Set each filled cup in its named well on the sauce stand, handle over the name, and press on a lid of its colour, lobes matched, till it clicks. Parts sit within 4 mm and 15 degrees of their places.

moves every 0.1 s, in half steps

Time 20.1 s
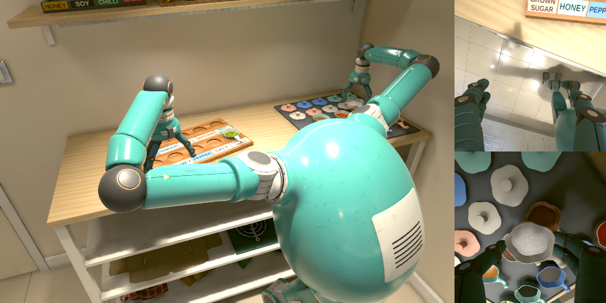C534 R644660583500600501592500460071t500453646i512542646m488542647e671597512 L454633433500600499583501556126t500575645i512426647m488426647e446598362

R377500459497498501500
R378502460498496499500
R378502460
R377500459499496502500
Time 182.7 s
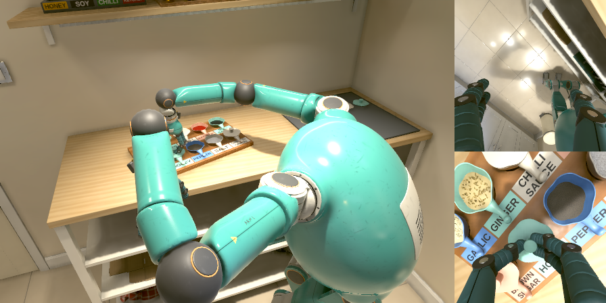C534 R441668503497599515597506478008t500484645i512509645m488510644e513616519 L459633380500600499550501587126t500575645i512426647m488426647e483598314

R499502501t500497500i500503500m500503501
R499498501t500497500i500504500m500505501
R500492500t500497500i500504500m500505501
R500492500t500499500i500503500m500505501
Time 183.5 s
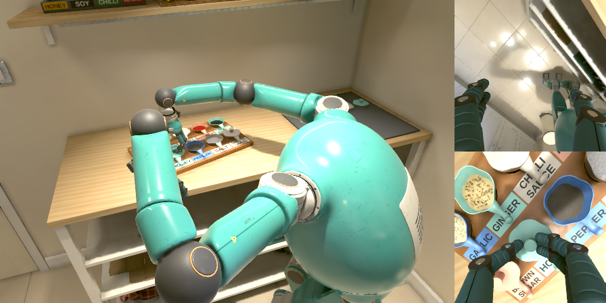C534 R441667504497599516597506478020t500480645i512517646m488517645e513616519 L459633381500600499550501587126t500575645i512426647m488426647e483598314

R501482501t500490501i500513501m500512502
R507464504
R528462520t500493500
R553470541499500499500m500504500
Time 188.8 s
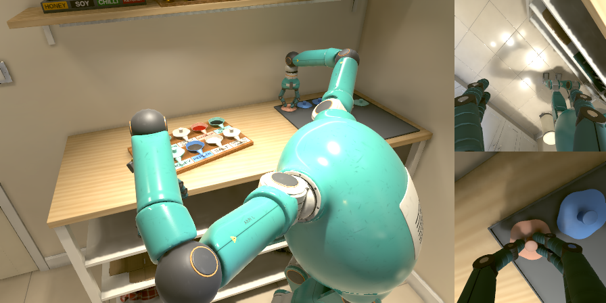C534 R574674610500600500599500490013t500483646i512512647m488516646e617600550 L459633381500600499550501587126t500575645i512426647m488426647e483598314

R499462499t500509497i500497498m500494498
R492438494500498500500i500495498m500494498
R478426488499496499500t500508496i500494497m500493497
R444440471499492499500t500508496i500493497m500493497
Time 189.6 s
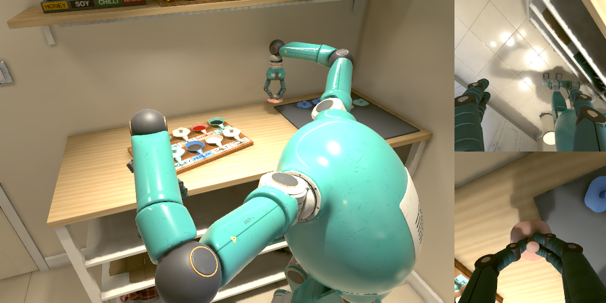C534 R550657598501600501600499501007t500488644i512511646m488513646e611601553 L459633381500600499550501587126t500575645i512426647m488426647e483598314

R384502443500480500500m500491497
R384502443499480501500t500510496e427522523
R387502443499480501500i500491497
R385500441500480500500
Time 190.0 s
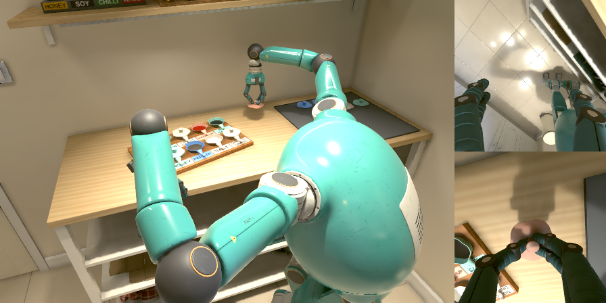C534 R525657585500600501599500517006t500488644i512511646m488513646e595607558 L459633381500600499550501587126t500575645i512426647m488426647e483598314

R387502443500480500500
R384500443500480500500
R384500443500480500500
R385502444501480501500
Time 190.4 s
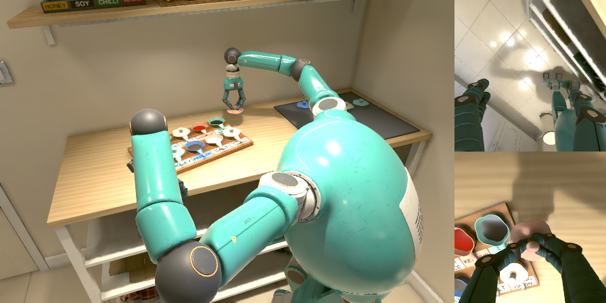C534 R499657573501600501595499531006t500488644i512510646m488513646e572612559 L459633381500600499550501587126t500575645i512426647m488426647e483598314

R387502443501482501500
R388500444500484500500
R394500447500486500500t500511495i500491496m500490496
R409502454501488501500i500490496
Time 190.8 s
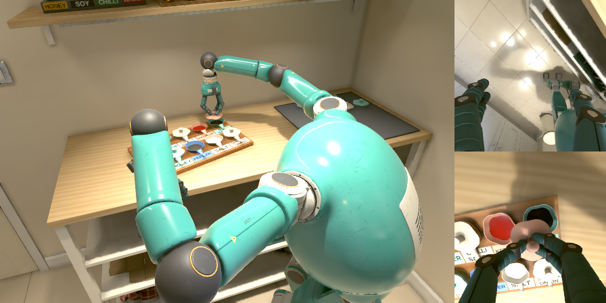C534 R475657560501600501590499543006t500488644i512510646m488513646e548613552 L459633381500600499550501587126t500575645i512426647m488426647e483598314

R427502465501492501500t500512495m500489496
R450506476500494503500
R468510484
R486508494500498500500
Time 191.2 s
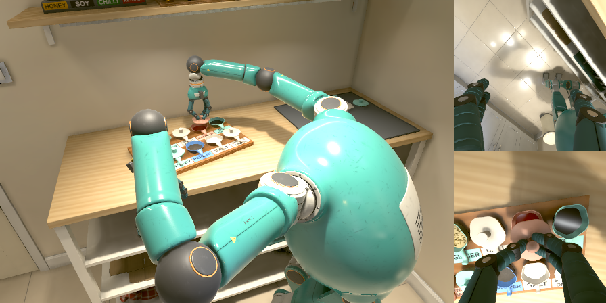C534 R463659554500600501588499547006t500488644i512510646m488513646e537614545 L459633381500600499550501587126t500575645i512426647m488426647e483598314

hold
hold
hold
hold
R496508504503502500500
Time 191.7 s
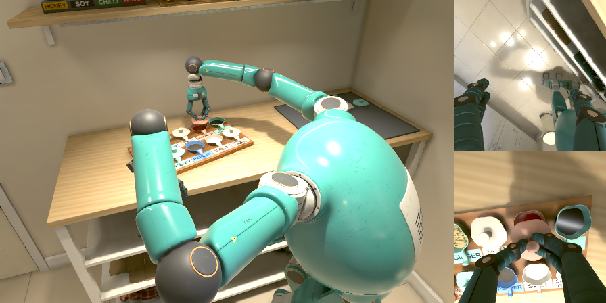C534 R463659554500600501588499548006t500488644i512510646m488513646e536614544 L459633381500600499550501587126t500575645i512426647m488426647e483598314

R491516508506504497500
R491522508507504496500
R493522507507504496500
R494524506506502497500
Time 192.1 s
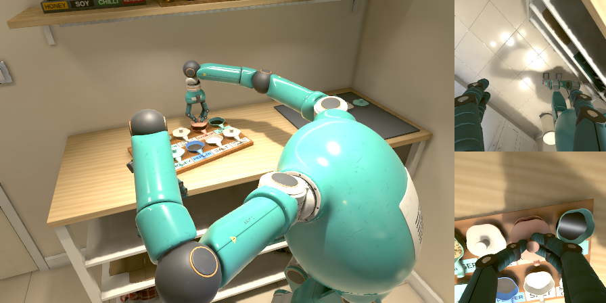C534 R461663556503600506589495545006t500488644i512510646m488513646e533615543 L459633381500600499550501587126t500575645i512426647m488426647e483598314

R497522503
R499516501
R500512500
R500510500
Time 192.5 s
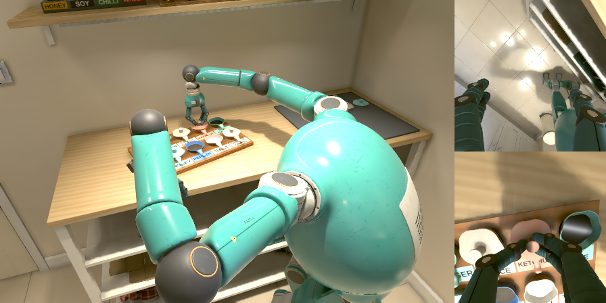C534 R461667556503600507589494545006t500488644i512510646m488513646e533617542 L459633381500600499550501587126t500575645i512426647m488426647e483598314

R500510500
R500512500
R500516500
R500518500
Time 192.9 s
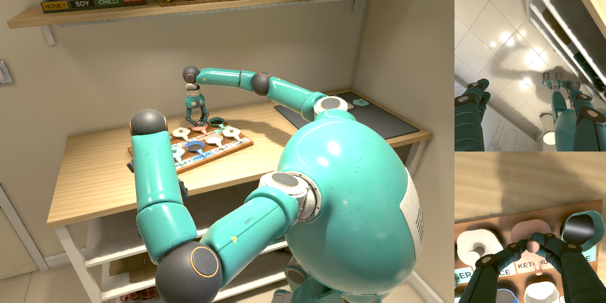C534 R461668556503600507589495545005t500489644i512510646m488513646e533618543 L459633380500600499550501587126t500575645i512426647m488426647e483598314

R501522501
R501522501
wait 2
R501518501t500506497i500495498m500495498
R501512501t500499500i500499500m500499500
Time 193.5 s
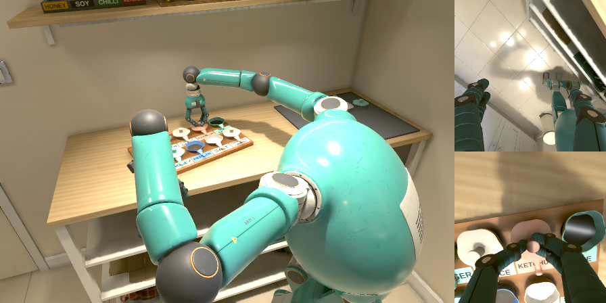C534 R460668556502600507589495545006t500489644i512511646m488513646e533618543 L459633380500600499550501587126t500575645i512426647m488426647e483598314

R501508501t500498500i500501500m500501500
R501504501t500497500i500503500m500503500
R500500500t500496500i500504500m500504500
R500494500t500493501i500508500m500507500
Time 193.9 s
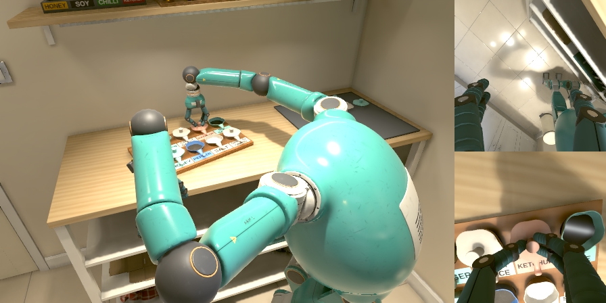C534 R461668556503600507589494545012t500486644i512514646m488516646e533618543 L459633381500600499550501587126t500575645i512426647m488426647e483598314

Rt500491502i500509501m500507501
R500496500i500506501m500504501
Rt500497501m500501501
hold
R500496500t500496500i500505500m500504500
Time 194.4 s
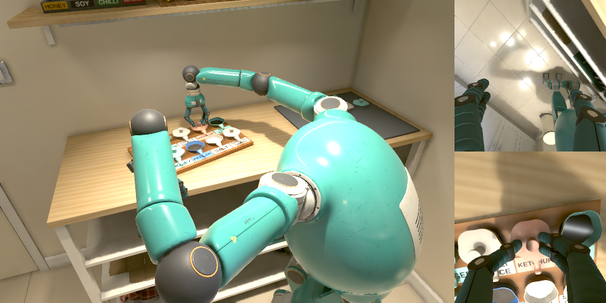C534 R461667556503600507589494545025t500478645i512521647m488521647e533617542 L459633381500600499550501587126t500575645i512426647m488426647e483598314

R500482500t500491500i500509500m500508500
R507466502
R530460508500502500500
R560464517500504500500
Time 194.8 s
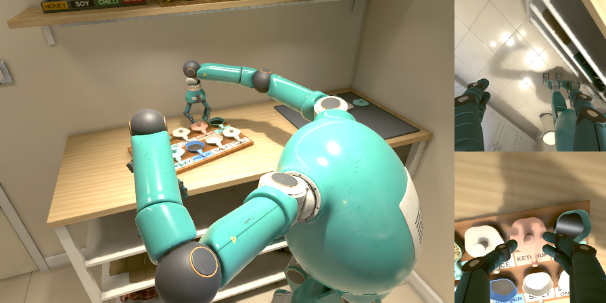C534 R463661557503600507589494544041t500470645i512529647m488528647e535614544 L458633380500600499550501587126t500575645i512426647m488426647e483598314

R591480526499506501500
R611494532499508501500e615488559
R622500535499508499500e623492551
R624500534497510500500e624492539
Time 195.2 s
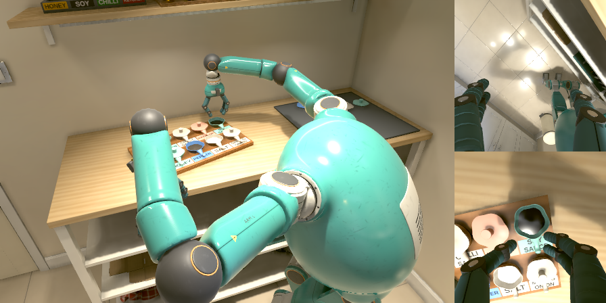C534 R485658564502600507592495540042t500469645i512529647m488529647e559612556 L459632381500600500550500587126t500575645i512426647m488426647e483597314

R625504532497510500500e621490528
R622496535497510500500e621480514
R622500535499510499500
R624502534499512499500
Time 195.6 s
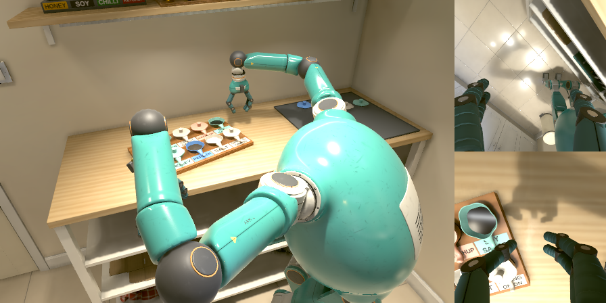C534 R513658571502600506595496532042t500469645i512529647m488529647e586609559 L459633381500600500550500587126t500575645i512426647m488426647e483598314

R621500534499512501500
R621500534499512501500
R622498535499512501500
R621498536497512500500
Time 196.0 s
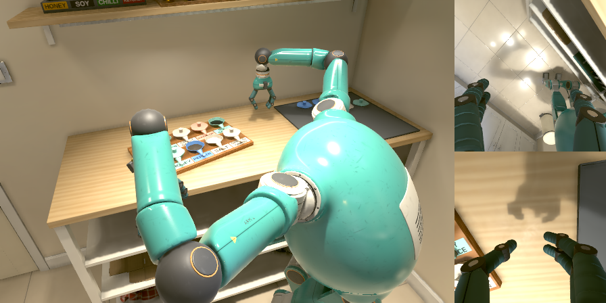C534 R539658579502600505597497524042t500469645i512529647m488529647e610601553 L459633381500600500550500587126t500575645i512426647m488426647e483598314

R621500536497512500500
R620500535499512501500
R622500535499512501500e568470446
R622500535500512500500e558478450
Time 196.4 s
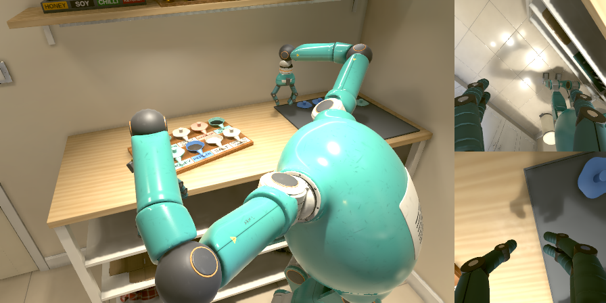C534 R566658586502600503599498515042t500469645i512529647m488529647e627593541 L459633381500600500550500587126t500575645i512426647m488426647e483598314

R620500535500512500500e549482453
R621500534499512501500e539486457
R622500535499512501500e533490462
R622500535500512500500e526496469
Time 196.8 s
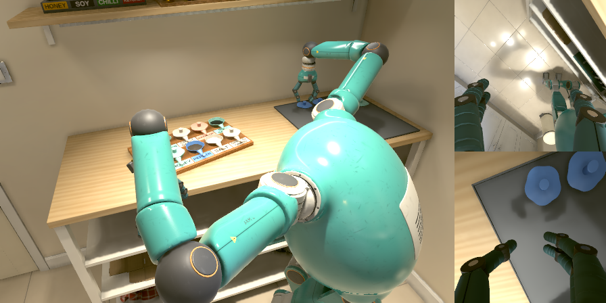C534 R593658594501600501600499506042t500469645i512529647m488529647e636590532 L459633381500600499550501587126t500575645i512426647m488426647e483598314

R621500536500512500500e520500478
R621500536500510500500e514504486
R624498536500510500500e511508495
R622500535500510500500
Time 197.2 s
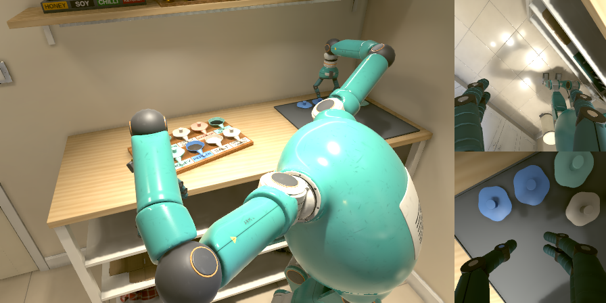C534 R620658602500600501600500497042t500469645i512529647m488529647e640591529 L459633381500600500550500587126t500575645i512426647m488426647e483598314

R618502533500508500500
R611506532500506500500
R591518529501506499500
R567528521501506499500
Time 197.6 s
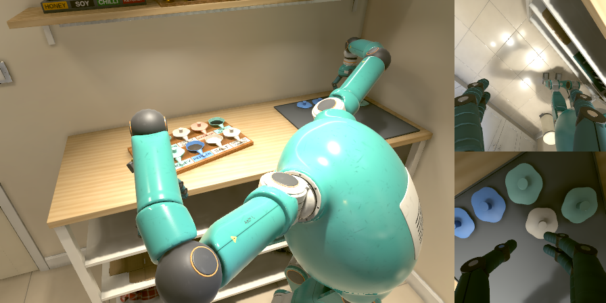C534 R643660608499600500600501492042t500469645i512529647m488529647e638595533 L459633381500600499550500587126t500575645i512426647m488426647e483597314

R539532512
R518530505
R506518503
hold
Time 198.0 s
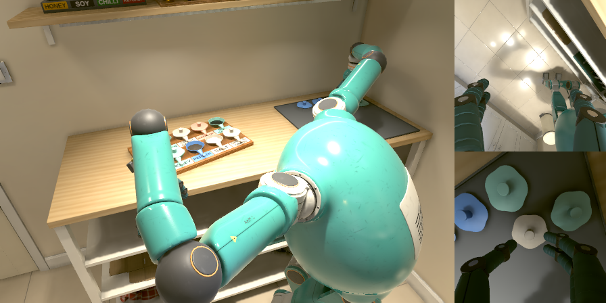C534 R649666610500600500600500491042t500469645i512529647m488529647e637599536 L459633381500600499550501587126t500575645i512426647m488426647e483597314

hold
hold
hold
R499510501500502500500t500505500i500494500m500495500
R499520504
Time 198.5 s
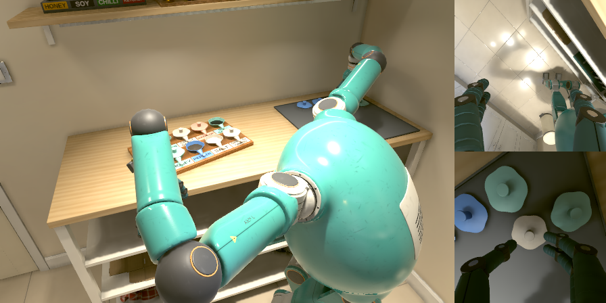C534 R649666610500600500599500490041t500470645i512529647m488528647e637599536 L459633381500600499550501587126t500575645i512426647m488426647e483597314

R497528506t500505500m500494500
R499530504t500505500i500494500m500494500
R499526501t500505500i500494500m500494500
R500518500t500505500i500494500m500494500
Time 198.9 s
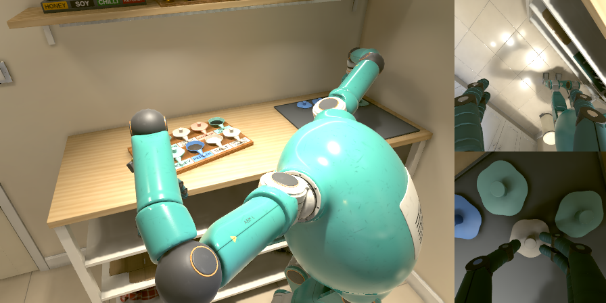C534 R648672611500600500599500490027t500477645i512521647m488521647e636601538 L459633381500600499550501587126t500575645i512426647m488426647e483597314

R500510500t500505500i500494500m500494500
Rt500505500i500494500m500494500
Rt500505500i500494500m500494500
Rt500505500i500494500m500494500
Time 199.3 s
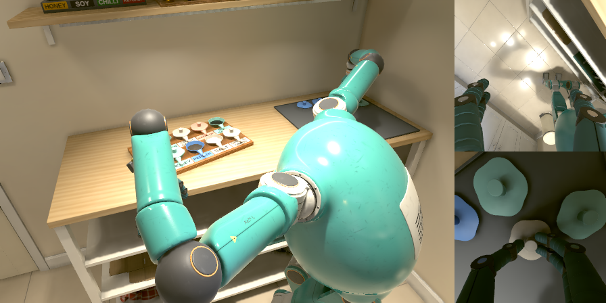C534 R648674611500600500599500490015t500482645i512515647m488515647e636601538 L459633381500600499550501587126t500575645i512426647m488426647e483597314

Rt500505500i500494500m500494500
Rt500499500i500494500m500499500
Rt500503499i500497499m500496499
Rt500509496i500494497m500492496
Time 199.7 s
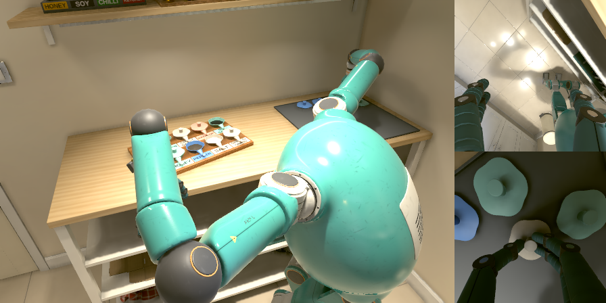C534 R648674611500600500599500490012t500483646i512510648m488513648e636601538 L459633381500600499550501587126t500575645i512426647m488426647e483597314

Rt500516494i500492496m500488495
Rt500517493i500490495m500487494
R500498500
R500480500m500487495
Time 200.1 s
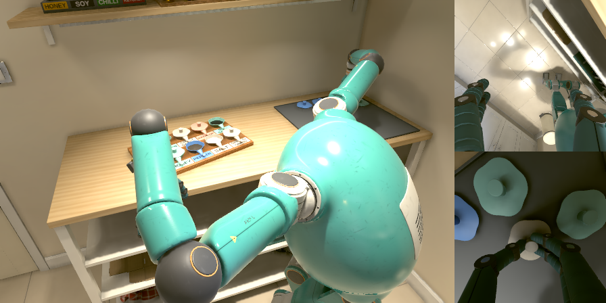C534 R648673611500600500599500490006t500487645i512509646m488511647e636601538 L459633381500600499550501587126t500575645i512426647m488426647e483597314

R499460499t500513494
R492438494499502499500
R478426488e507476482
R441438473499504501500e519470465
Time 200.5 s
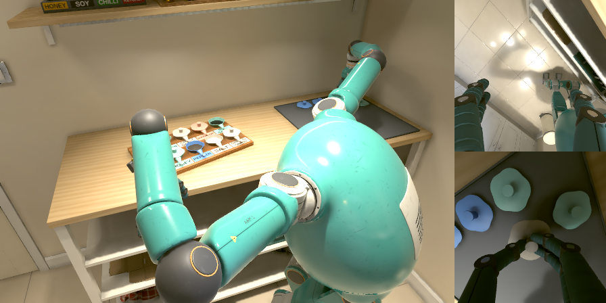C534 R646661610501600500599499489006t500487645i512509646m488512647e637597535 L459633381500600499550501587126t500575645i512426647m488426647e483598314

R408460456499506501500e525462451
R388482447500508500500e521464455
R382496444500510500500e513470465
R382502444499510501500e503478477
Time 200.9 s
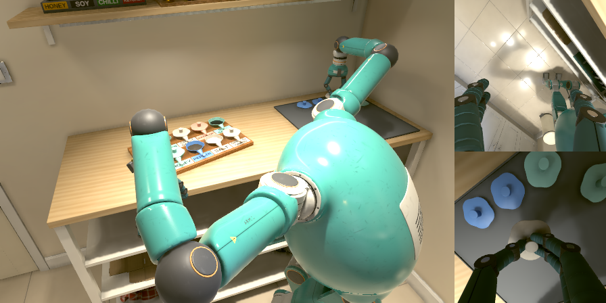C534 R624656599501600501599499483006t500487645i512509646m488512647e641589526 L459633380500600499550501587126t500575645i512426647m488426647e483598314

R381502442497510503500e497482489
R381500445499510501500e493488498
R382500444499512501500e489490505
R382502444499512501500e483494517
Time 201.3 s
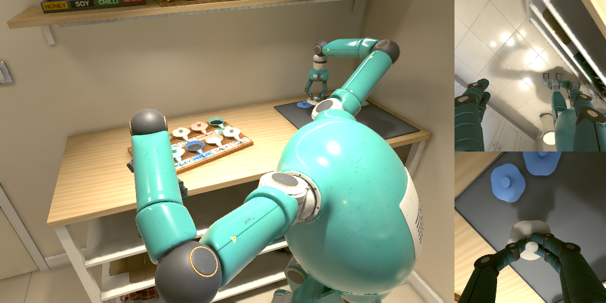C534 R598656587501600501597500476006t500487645i512509646m488512647e640586524 L459633381500600499550501587126t500575645i512426647m488426647e483598314

R382502444499512501500e477498525
R384500445499512501500e471502533
R382500444497512500500e464510543
R382500444499512501500e458516552
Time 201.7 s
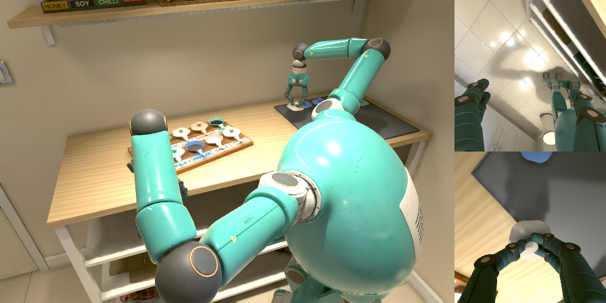C534 R572656575501600501594500467006t500487645i512509646m488512647e633586531 L459633381500600499550501587126t500575645i512426647m488426647e483598314

R384502445500514500500e449526560
R384500445500514500500e439536567
R384502445497512500500e426548571
R384500445497512500500
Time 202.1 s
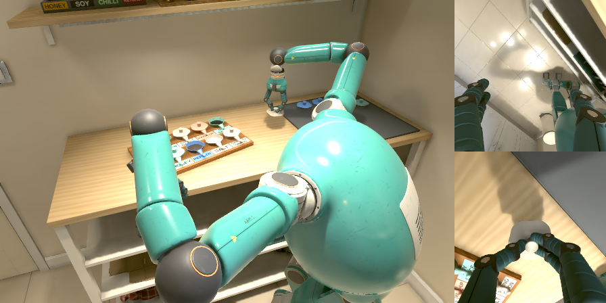C534 R547656562500600501591500459006t500487645i512509646m488512647e620594546 L459633381500600499550501587126t500575645i512426647m488426647e483597314

R385502447500512500500
R384500445500512500500
R384500445500512500500
R382500444500512500500i500492497m500486494e364554526
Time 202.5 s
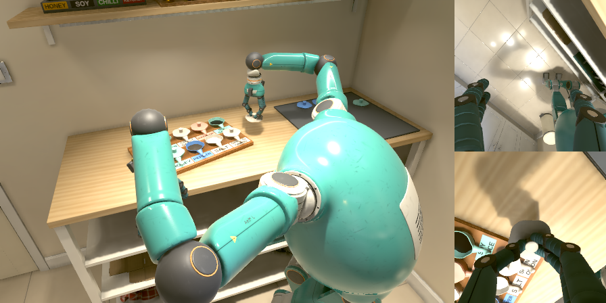C534 R521656551501600501587500450006t500487645i512509646m488512647e595609559 L459633381500600499550501587126t500575645i512426647m488426647e483598314

R382502444500512500500e365540510
R382500444500510500500e364528495
R382502444500510500500e374512482
R385502447501508501500e380500471
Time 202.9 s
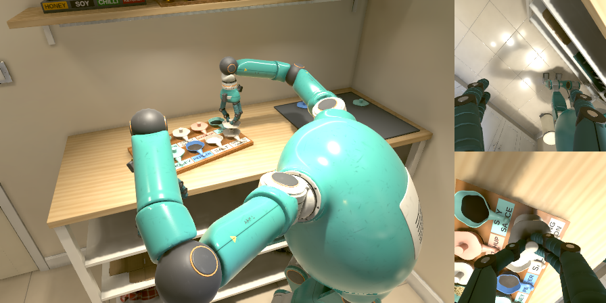C534 R495656538501600501582500443006t500487645i512509646m488511647e565615558 L459632381500600499550501587126t500575645i512426647m488426647e483597314

R392500448501508501500e389496462
R408498456e410486461
R424498465500504503500e433480465
R445502475500504503500
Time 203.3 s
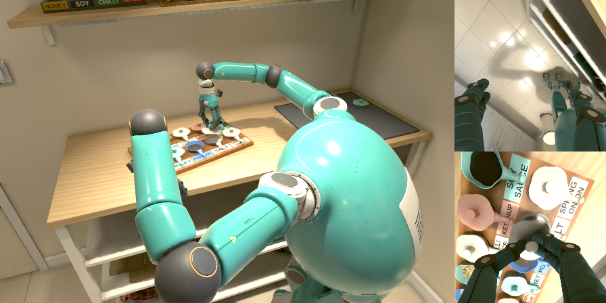C534 R475656528501600501580500440006t500487645i512509646m488511647e545613550 L459633381500600499550501587126t500575645i512426647m488426647e483598314

R465500484
R483500494
R496500499
hold
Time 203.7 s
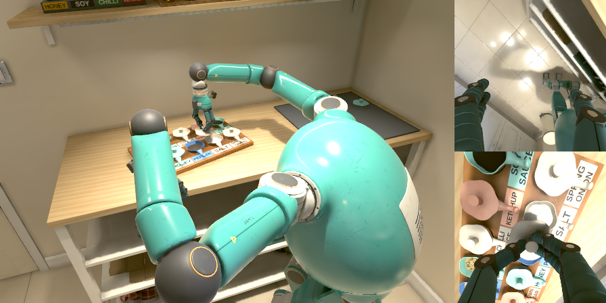C534 R470656526500600501579501439006t500487645i512509646m488511647e541613547 L459633381500600499550501587126t500575645i512426647m488426647e483598314

hold
B499499500
B494496500
B487491500
B484489500
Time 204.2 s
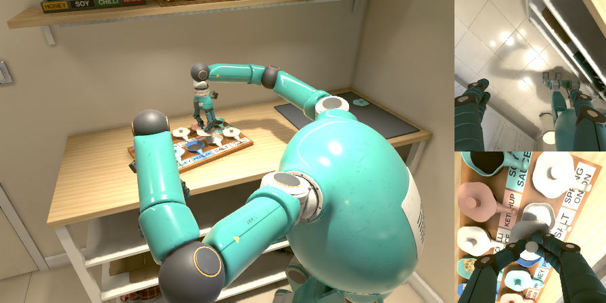C534 R473656526500600501579501439006t500487645i512509646m488511647e544613548 L461633381500600499550500587126t500575645i512426647m488426647e486598314

B489492500
hold
hold
hold
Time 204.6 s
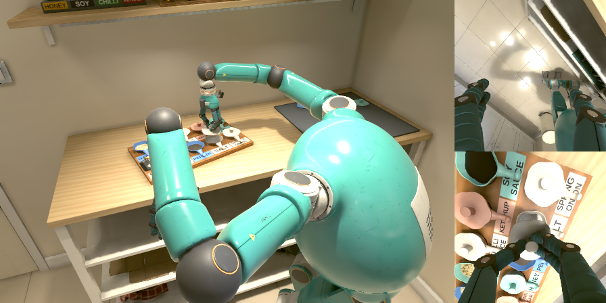C534 R477656527500600501579501439006t500487645i512509646m488511647e548613548 L465633381500600499550501587126t500575645i512426647m488426647e489598315

hold
hold
hold
hold
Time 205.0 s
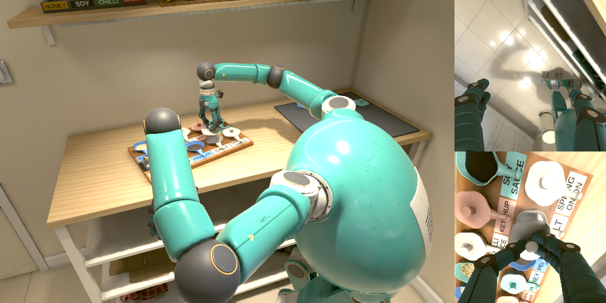C534 R477656527500600501579501439006t500487645i512509646m488511647e547613548 L465633381500600499550501587126t500575645i512426647m488426647e489598315

hold
hold
hold
hold
hold
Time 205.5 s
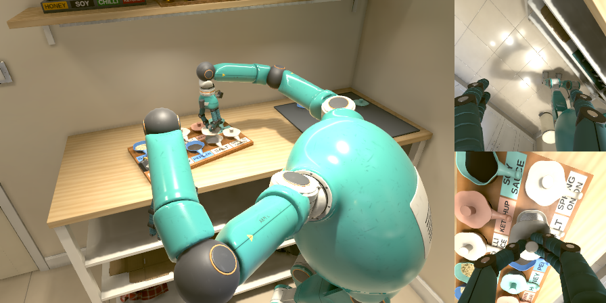C534 R477656527500600501579501439006t500487645i512509646m488511647e547613548 L465633381500600499550501587126t500575645i512426647m488426647e489598315

R504510504499500499500
R510520507496498496500
R511528509496498493500
R508530509496498493500
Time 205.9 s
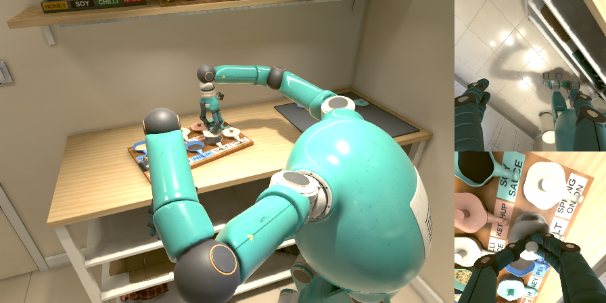C534 R478660528503600499580497440006t500487645i512509646m488511647e548614549 L465633381500600499550501587126t500575645i512426647m488426647e489598315

R506532506
R503528503
R501520501
R500516500
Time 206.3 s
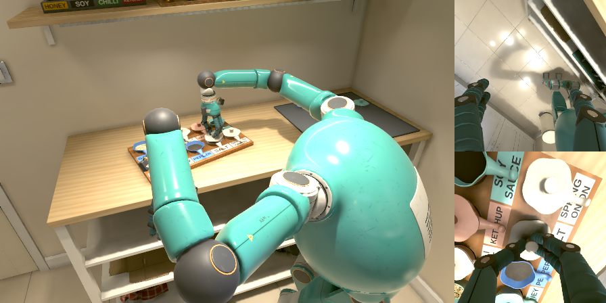C534 R479665529505600498580495440006t500487645i512509646m488511647e549617550 L465633381500600499550501587126t500575645i512426647m488426647e489598315

R500512500
R500512500
R500510500
R500514500
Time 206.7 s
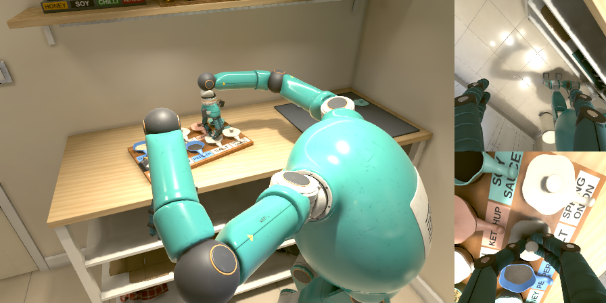C534 R479667529504600498580495440006t500487644i512509646m488511646e549618550 L465633381500600499550501587126t500575645i512426647m488426647e489598315

R500518500
R500522500
hold
Ri500490496m500488496
